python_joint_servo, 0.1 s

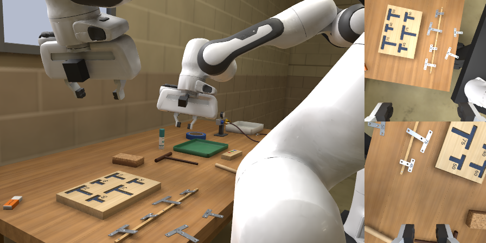R joints 26 9 4 112 15 55 81, 568 -26 198, -4 23 -97, 86 50 9, 26. L joints -31 -34 15 136 31 80 87, 448 374 324, 10 -37 -92, -93 -37 5, 80. Camera -89 712 379, 66 -73 -17, -74 -68 5
right.servo_j([0.457, 0.159, 0.076, 1.955, 0.259, 0.956, 1.419])
right.gripper.move(0.026)
left.servo_j([-0.545, -0.590, 0.255, 2.378, 0.542, 1.400, 1.513])
left.gripper.move(0.080)

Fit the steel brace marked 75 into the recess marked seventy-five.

right.servo_j([0.474, 0.188, 0.106, 2.003, 0.381, 0.872, 1.483])
